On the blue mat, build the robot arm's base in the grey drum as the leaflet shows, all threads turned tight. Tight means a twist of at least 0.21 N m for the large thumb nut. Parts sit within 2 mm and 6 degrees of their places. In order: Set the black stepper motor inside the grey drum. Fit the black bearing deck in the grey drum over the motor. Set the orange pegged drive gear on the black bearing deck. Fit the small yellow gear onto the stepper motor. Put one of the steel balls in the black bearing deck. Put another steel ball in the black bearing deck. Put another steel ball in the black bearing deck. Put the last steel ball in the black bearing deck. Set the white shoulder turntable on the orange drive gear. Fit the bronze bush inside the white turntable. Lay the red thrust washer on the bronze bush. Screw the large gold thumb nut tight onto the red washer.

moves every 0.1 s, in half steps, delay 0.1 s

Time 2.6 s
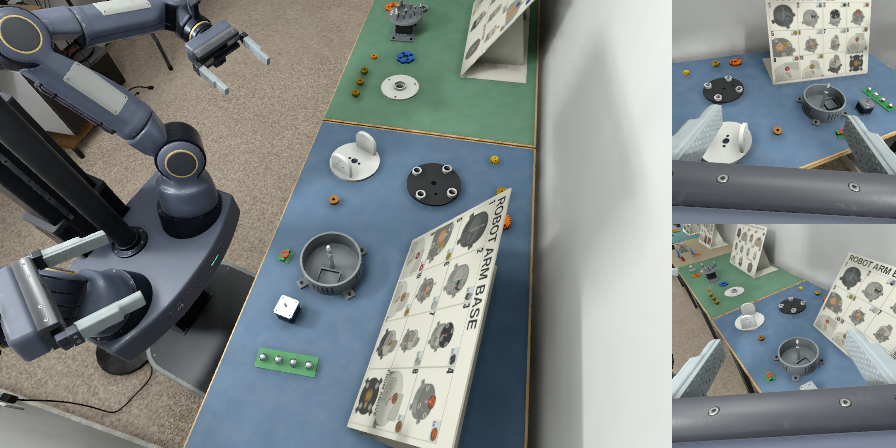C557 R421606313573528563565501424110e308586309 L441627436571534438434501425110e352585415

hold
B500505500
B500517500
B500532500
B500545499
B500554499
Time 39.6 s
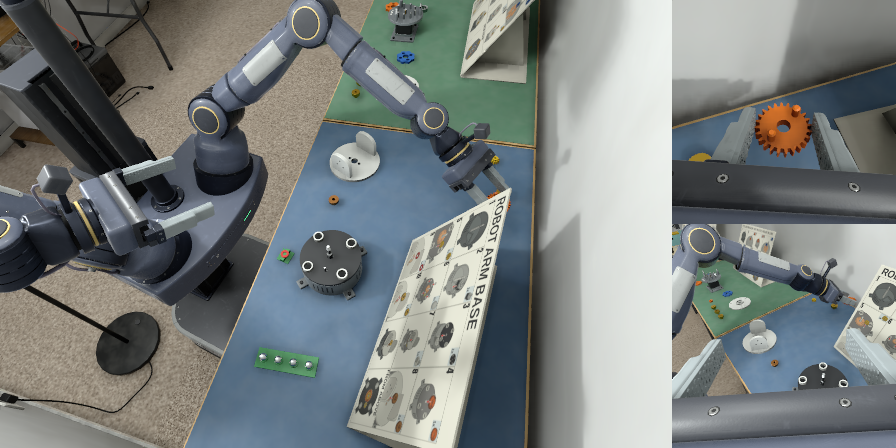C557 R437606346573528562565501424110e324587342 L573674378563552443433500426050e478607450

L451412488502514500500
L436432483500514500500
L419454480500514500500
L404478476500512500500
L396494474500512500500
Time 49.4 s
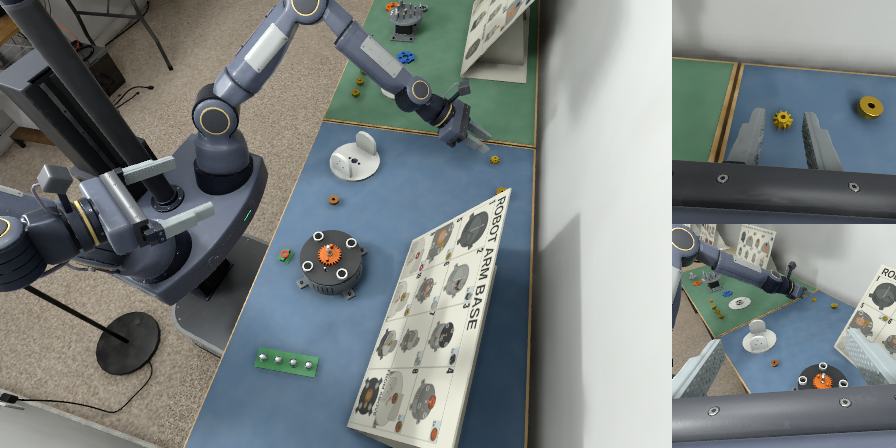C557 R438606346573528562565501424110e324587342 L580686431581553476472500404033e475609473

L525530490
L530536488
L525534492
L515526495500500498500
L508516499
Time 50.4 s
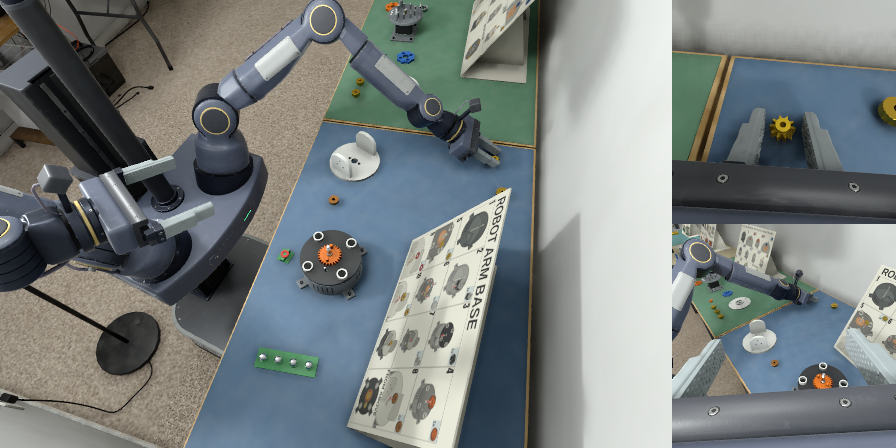C557 R438606346573528562565501424110e324587342 L588697428581553476472500404033e483621472

hold
hold
hold
hold
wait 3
L496490499500502500500
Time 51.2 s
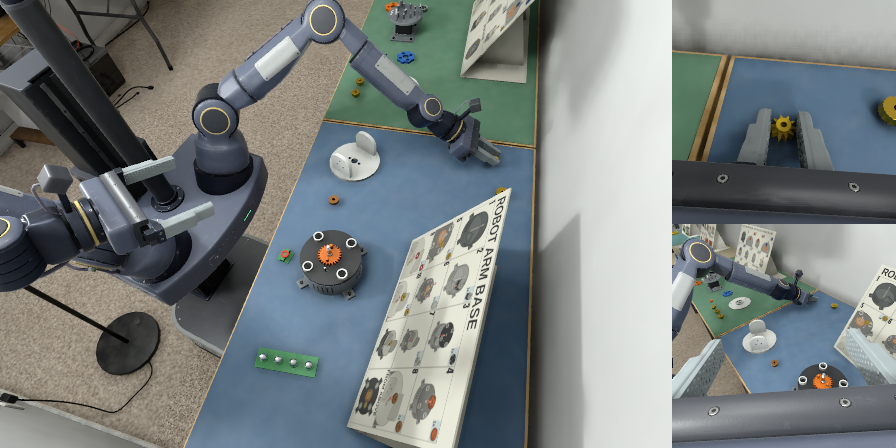C557 R438606346573528562565501424110e324587342 L588697428581553476472500404023e483621472

L491482494500504500500
L474472480500510500500
L453466464500518500500
L434460449500528500500
L420462437500534500500
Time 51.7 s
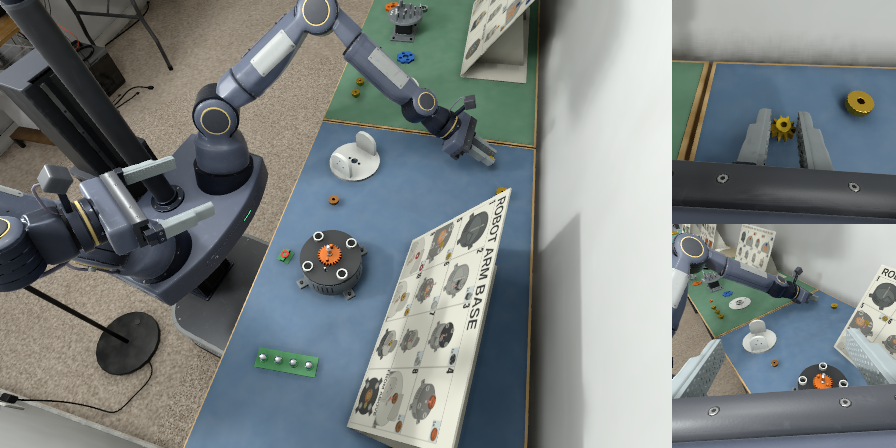C557 R438606346573528562565501424110e324587342 L581691423579553468463500407023e480616473

L410462431500538500500
L410462429500538500500
L408462427498538500500
L410464429498538500500
L409462431500538500500
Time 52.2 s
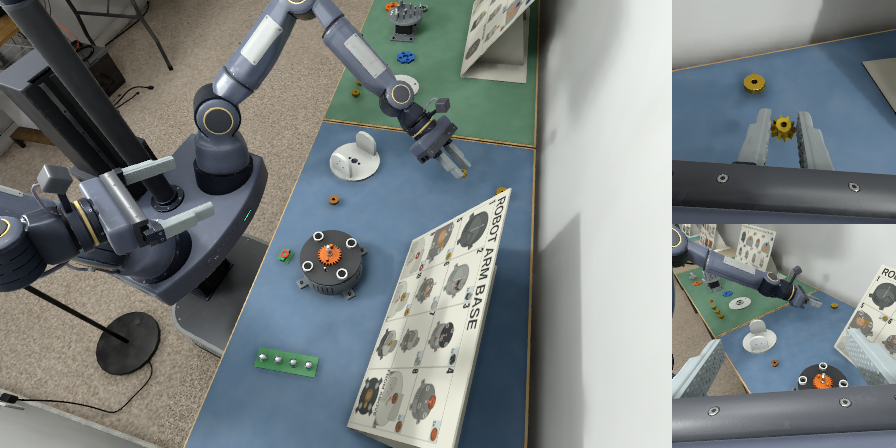C557 R438606346573528562565501424110e324587342 L558681404564553444434500425023e471609481

L409462431500538500500
L404462430500540500500
L407462433500538500500
L407464433500538500500e487484496
L405466432498538500500e493490495
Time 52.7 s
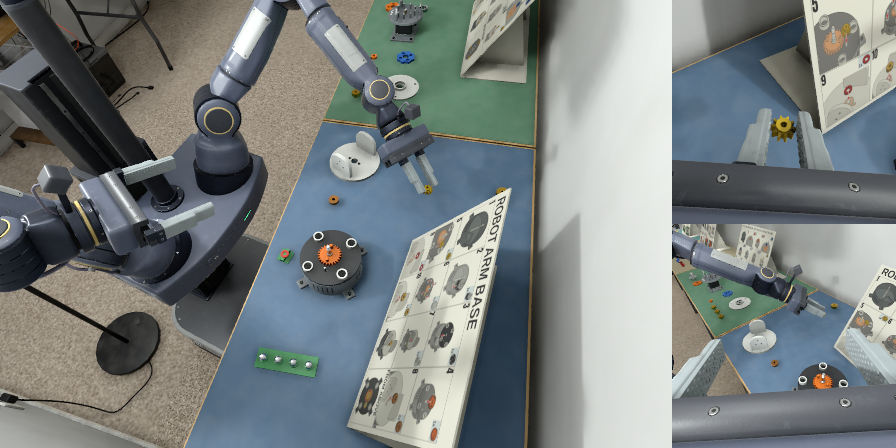C557 R438606346573528562565501424110e324586342 L534671386541553426412501452023e465603481

L405476434498538502500e499494492
L405482434500538500500e505498485
L405492434500536500500e513502481
L403496432500536500500e519506478
L403504432500538500500
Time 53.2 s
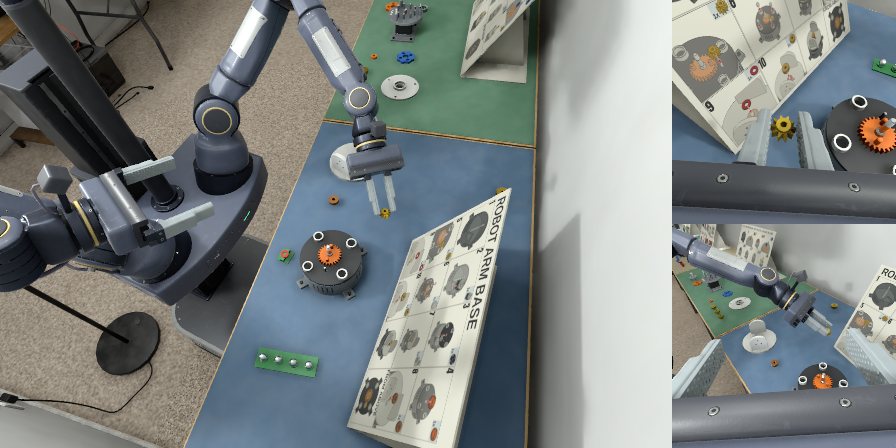C557 R438606346573528562565501424110e324586342 L509667368514553416401500484023e465601478

L401510434500538500500
L408520439500536500500
L408532441500536500500
L422538451498532500500
L438536462498526500500
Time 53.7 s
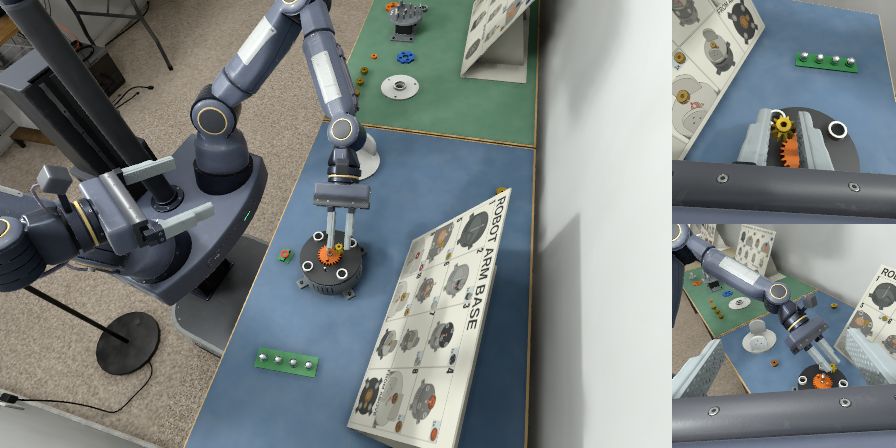C557 R438606346573528562565501424110e324586342 L484673351485553417402500518023e474606469

L462526478500516500500
L482516491
L493506497500502500500
hold
hold
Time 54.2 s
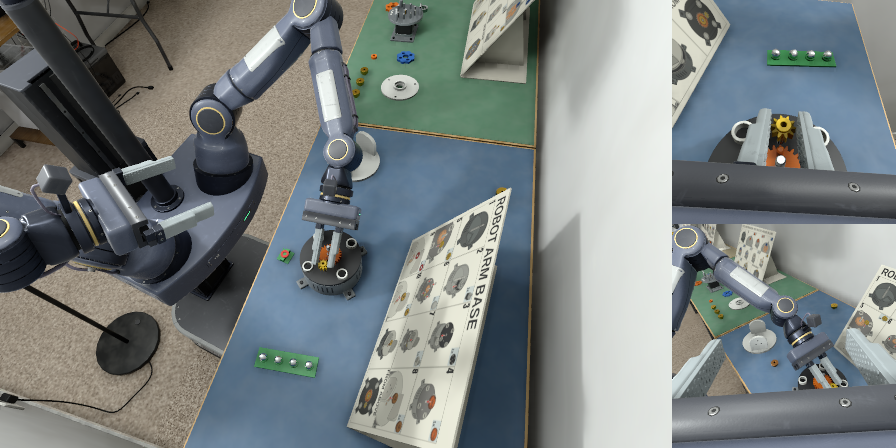C557 R437606346573528562565501424110e324587342 L477678346477553418404500528023e480612463

hold
hold
L498500502
L501500504
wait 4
L498500500500498500500
L498502500
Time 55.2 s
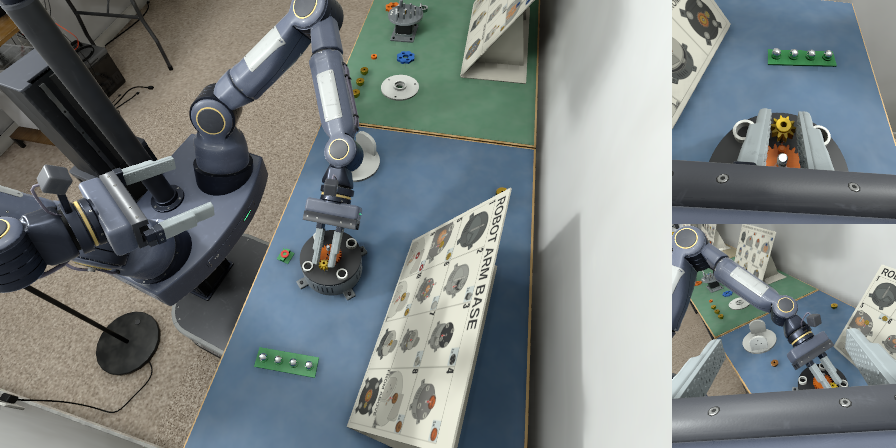C557 R437606346573528562565501424110e324587342 L478678346477553418404500528023e480612463

L498504500502498500500
L498504500
L498506500
L498506502
L498508502
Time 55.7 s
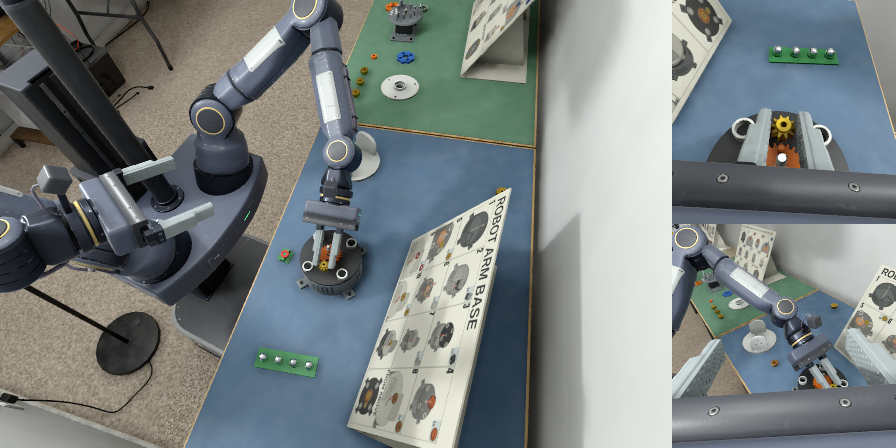C557 R437606346573528562565501424110e324587342 L478679346478553418404500526023e480612463

L498508500
L498510500
L498510502
L498508502
hold
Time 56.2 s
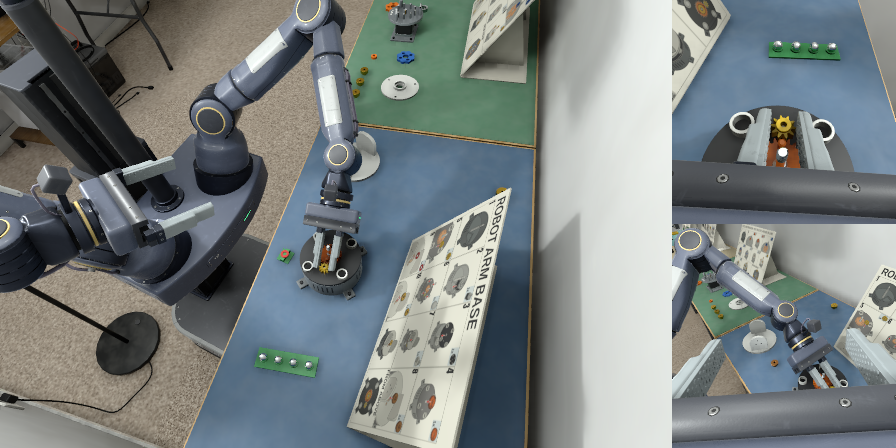C557 R438606346573528562565501424110e324587342 L478682346478553418404500526023e481613462

L498500500
hold
hold
L498500500500500500510
L498498500500500500504
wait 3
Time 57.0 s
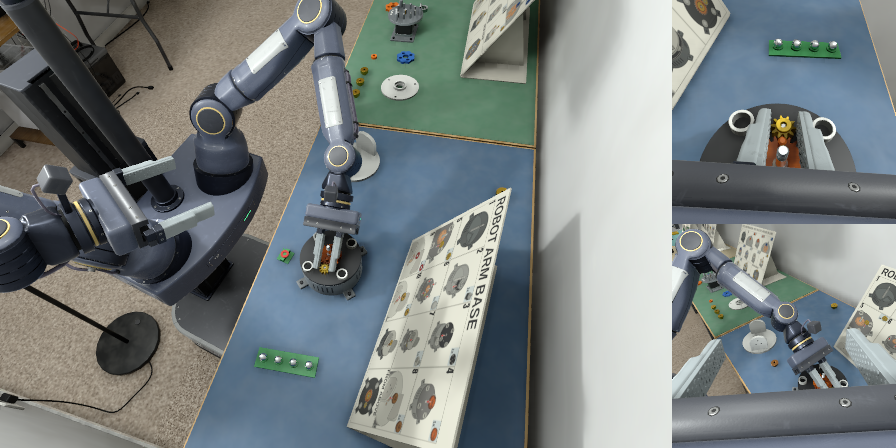C557 R438606346573528562565501424110e324587342 L478683346478553419403500526027e481614462

hold
L499492506
L499486508
L492476501500496498500
L479468487500490498500
L457466463500484500500
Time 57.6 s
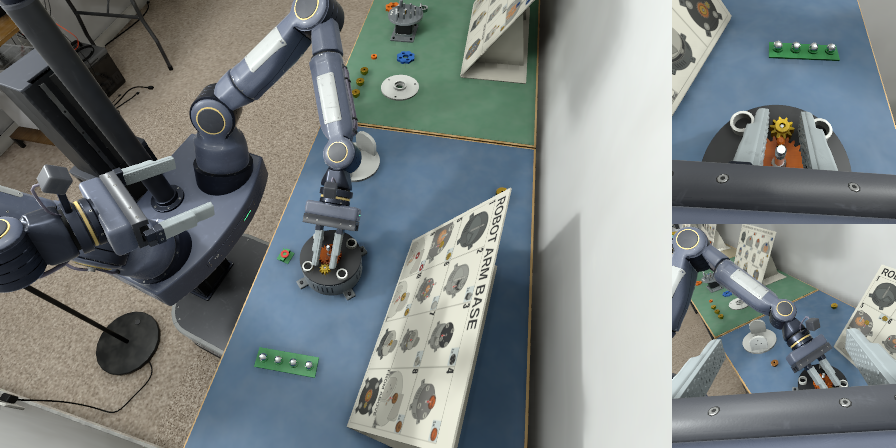C557 R438606346573528562565501424110e324587342 L477680347479553418403500525027e480611463

L441472441502476500500
L430478427502472500500
L426488424502470500497
L424504424504470499497
L426520428504470499500e437466373
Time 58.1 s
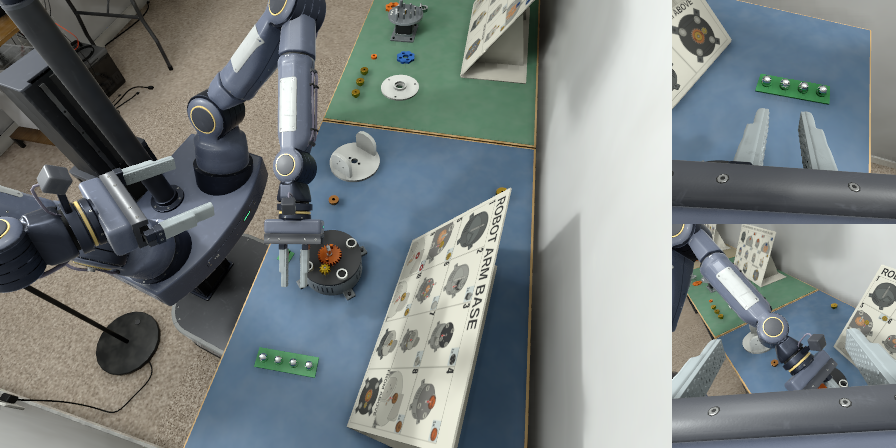C557 R438606346573528562565501424110e324586342 L462674331496555416400500504027e470598445

L431538433502470500500e444488370
L441546441502472500500e454508380
L456540457502478500500
L469528473502486500500
L486512488
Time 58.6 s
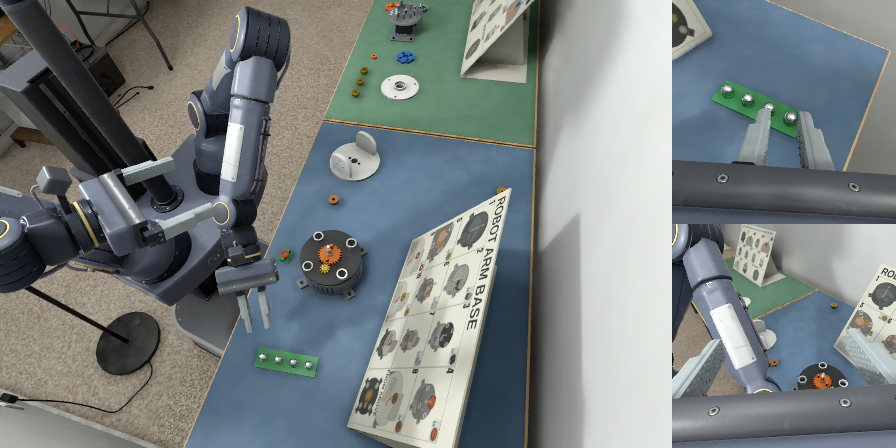C557 R437606345573528562565501424110e324586342 L446683314517557419402500479024e458596414

hold
L498500502
hold
L498500500
L501508494
L503518485
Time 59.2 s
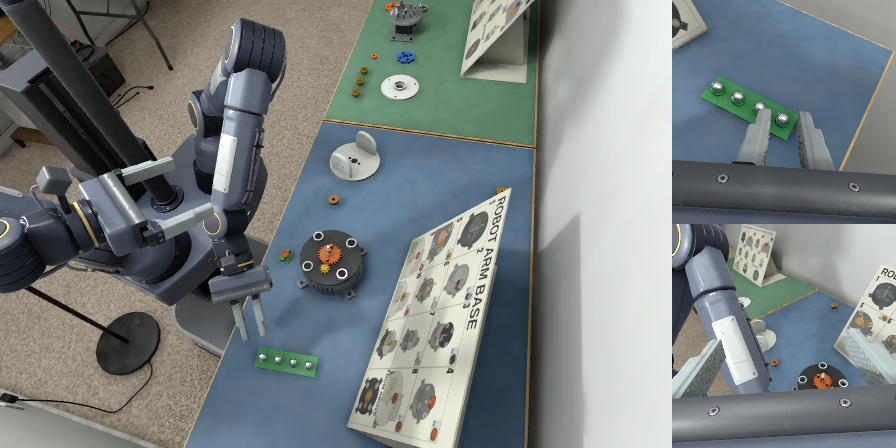C557 R437606345573528562565501424110e324586342 L444685312519557420403500477024e456597410

L506530475
L507538470
L506538477
L503528485
L501516494
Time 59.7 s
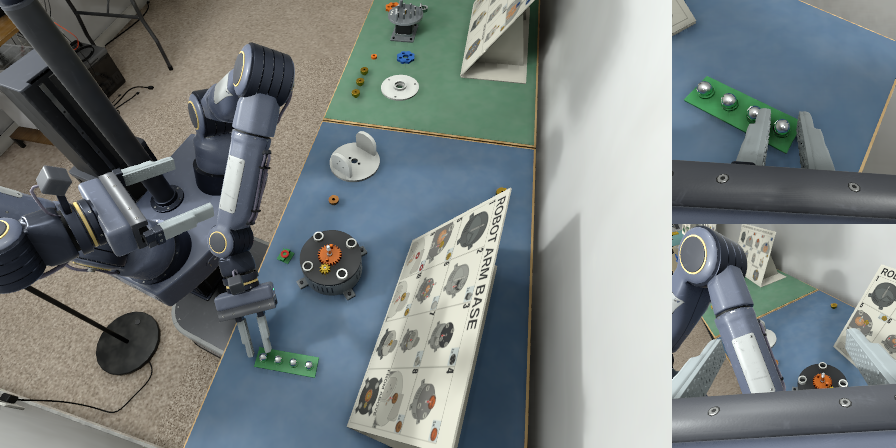C557 R437606345573528562565501424110e324586342 L445693306519557420403500477024e459605403

L500508498
L500504500
hold
hold
L498498502500500500476
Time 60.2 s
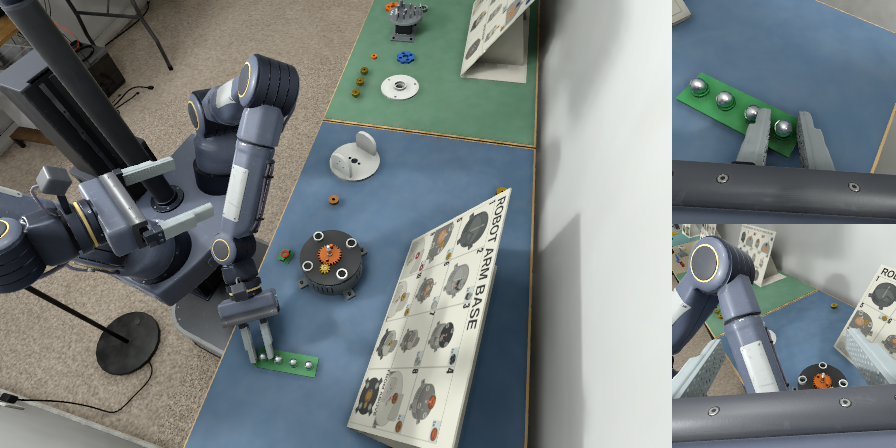C557 R437606345573528562565501424110e324586342 L446696304519557420403500477024e460608401

hold
hold
hold
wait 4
L499490506
L502482510
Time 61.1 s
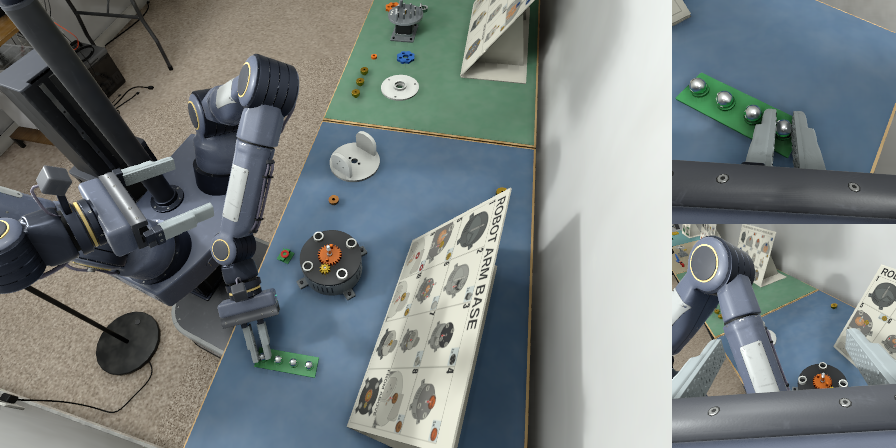C557 R437606345573528562565501424110e324586342 L446696304519557420403500477014e460608401

L511468527
L525460546
L537454569
L543456582
L546458589500498500500
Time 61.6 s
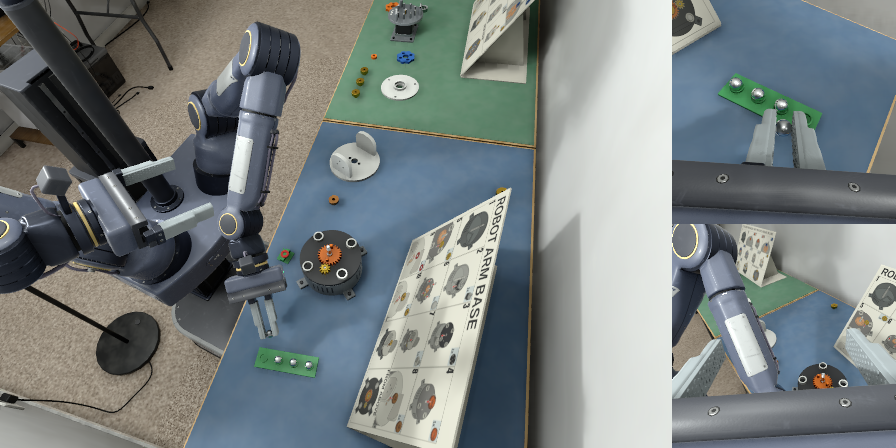C557 R437606345573528562565501424110e324586342 L452687316519557420403500477014e462600412

L547464593
L550472597
L549480595
L544486586
L535494569e499496573
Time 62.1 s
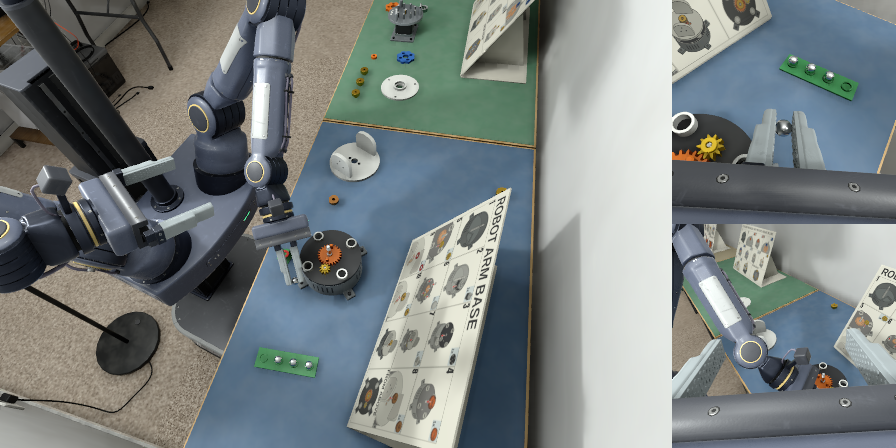C557 R437606346573528562565501424110e324586342 L465679340520557420403500476014e464593440

L522504543e503504542
L512510520e511510516
L503512508e513510502
L501508504e508508499
L498504502e504504497
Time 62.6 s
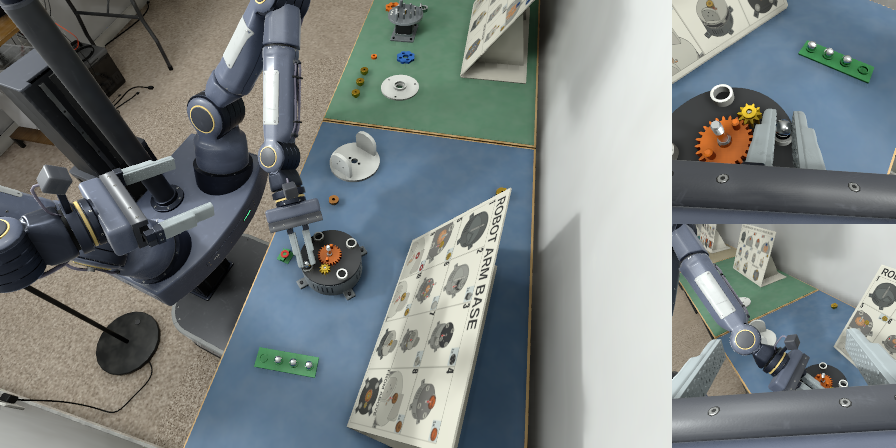C557 R437606346573528562565501424110e324586342 L469681348519557420403500476014e465593451

hold
hold
hold
L498498500500500500510
L498498502500500500508
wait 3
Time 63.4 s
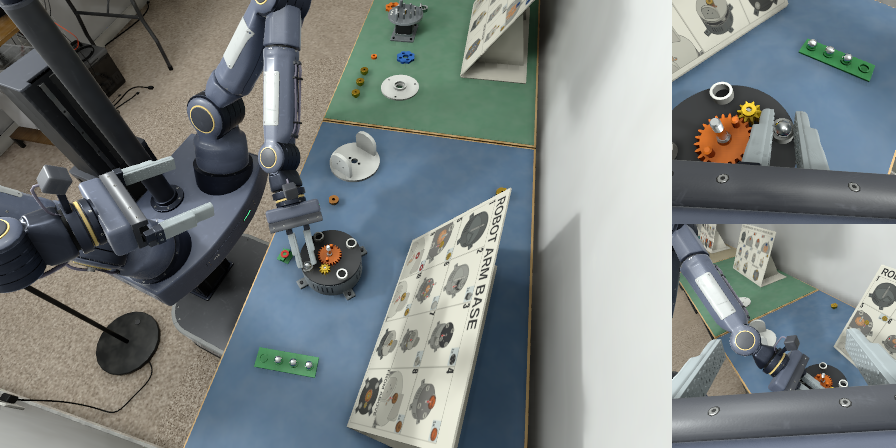C557 R437606346573528562565501424110e324586342 L469681348520557420403500476024e466594451

hold
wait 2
L498494502
L497488505
L494484501
L489482494
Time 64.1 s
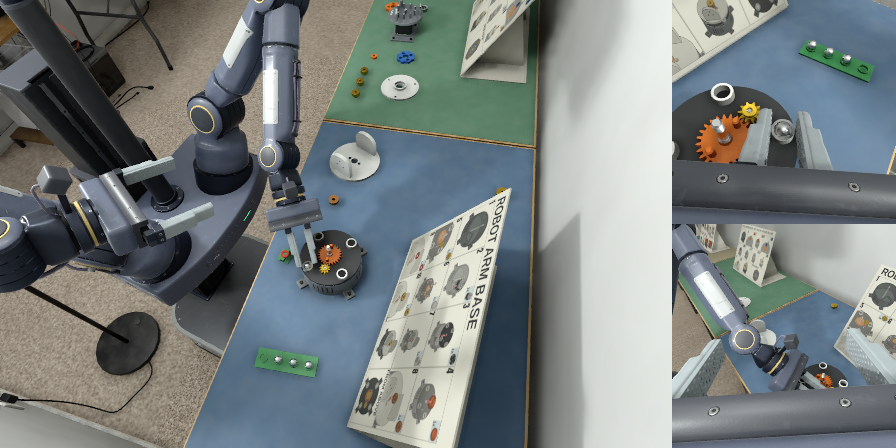C557 R438606346573528562565501424110e324586342 L469680349520557420403500476022e465593452

L481488473
L473498450
L465508427
L463512415498500498500
L460516412
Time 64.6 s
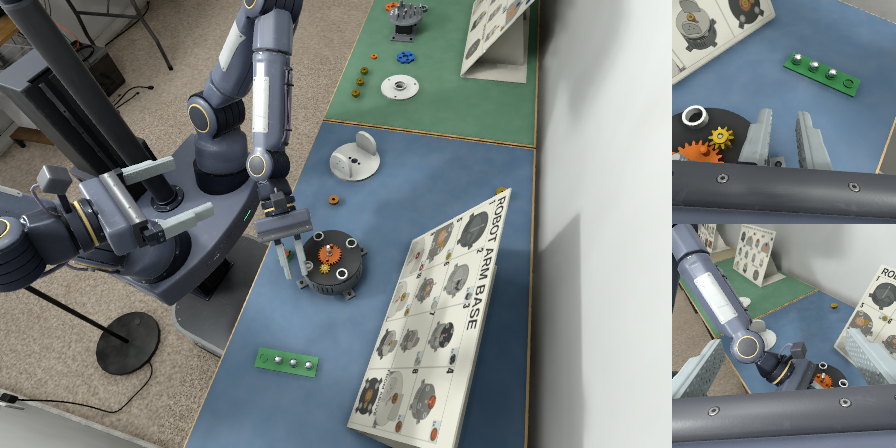C557 R437606346573528562565501424110e324586342 L463679339519557420403500476022e463591441

L460516412500500500503
L463516417500500500500
L467514427e480518422
L474512446
L482506467
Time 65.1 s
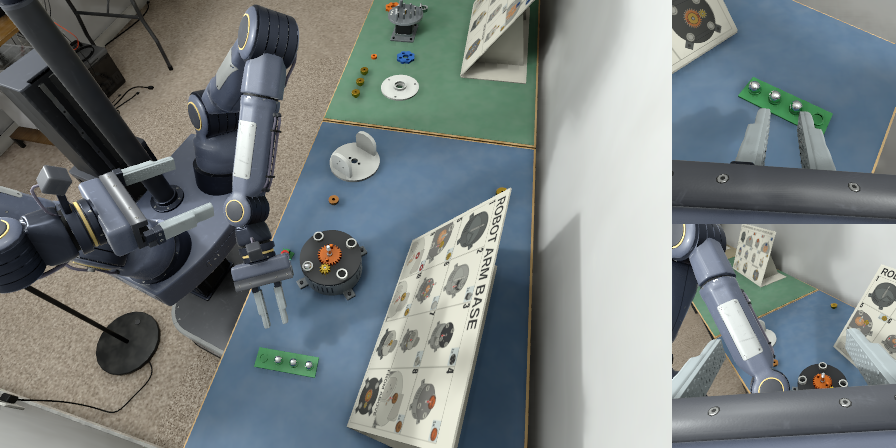C557 R437606345573528562565501424110e324586342 L454684316519557420403500476025e461597417

L494502487
hold
hold
hold
L501508494
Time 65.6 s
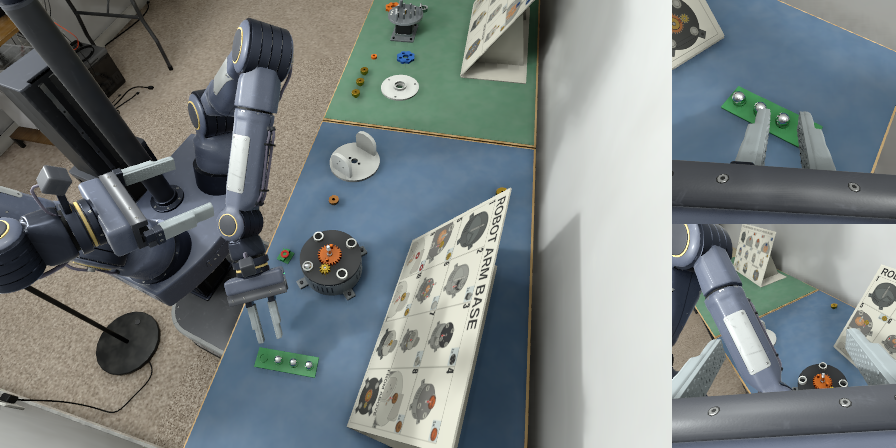C557 R437606345573528562565501424110e324586342 L452685311520557420403500476025e459598412

L503520483
L504532475
L505538471
L504536475
L503528485
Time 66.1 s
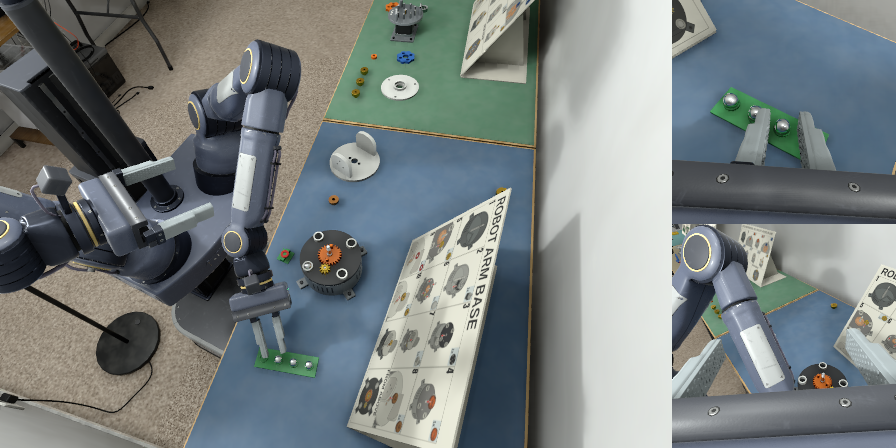C557 R437606345573528562565501424110e324586342 L453692305519557420403500476025e462604406

L501516494
L500510498
hold
hold
hold
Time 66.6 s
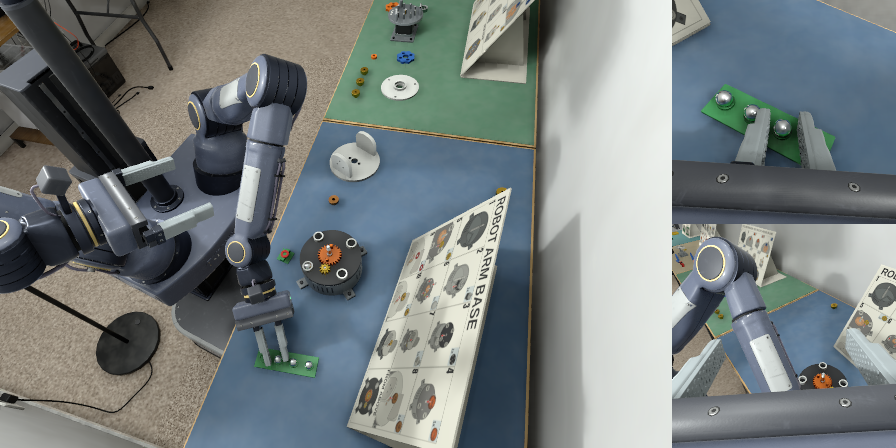C557 R437606345573528562565501424110e324586342 L454696303520557420403500476025e463609403

L500498502500502500475
hold
hold
hold
hold
hold
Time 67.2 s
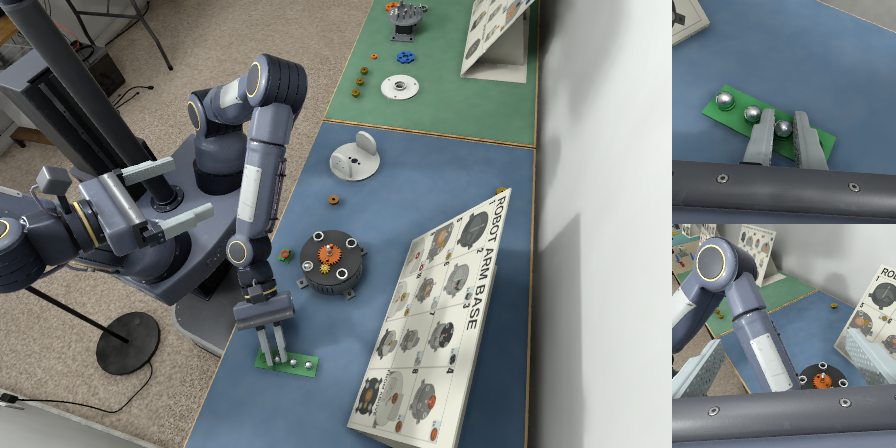C557 R437606345573528562565501424110e324586342 L454696303519557420403500477015e464609403

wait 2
L501490504
L503482508
L514468520
L527458536
L542448553
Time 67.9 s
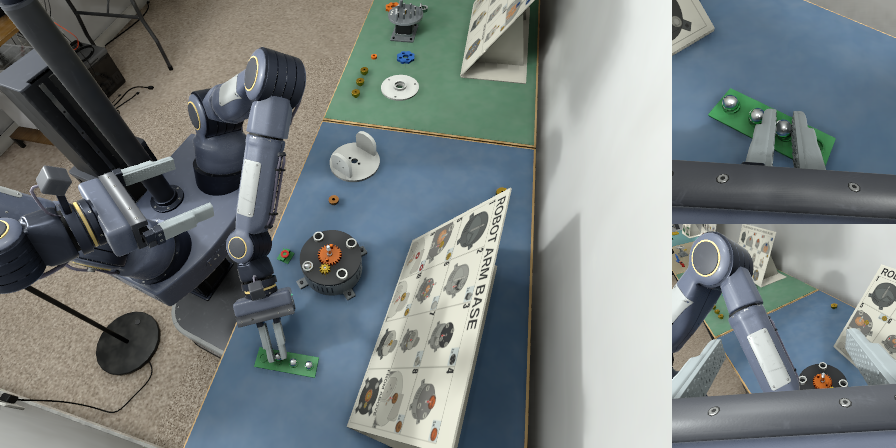C557 R437606345573528562565501424110e324586342 L455693304519557420403500477014e463606406

L550446564
L557442571
L558444573500498500500
L557456571500492500500
L560468573500486500500
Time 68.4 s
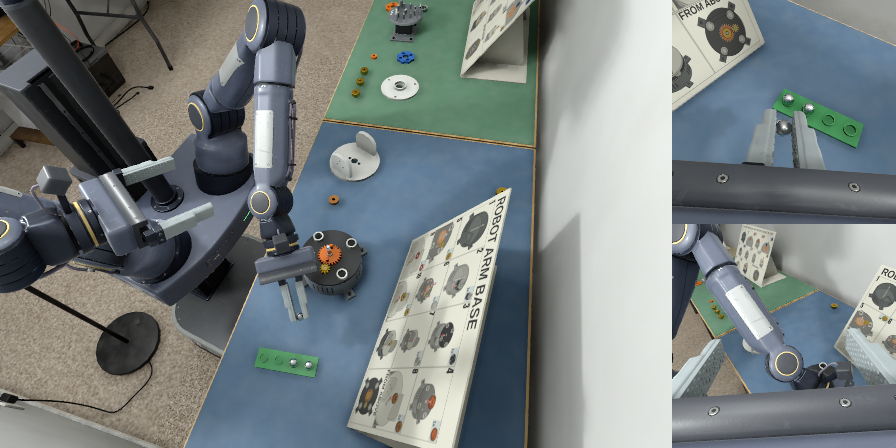C557 R437606346573528562565501424110e324586342 L468679321519557420403500477014e464595427

L564484572500480500500e488480559
L561500570500478500500e496490547
L552516562500482500500e511504539
L541524550500488500500e522516533
L526526532e524520520
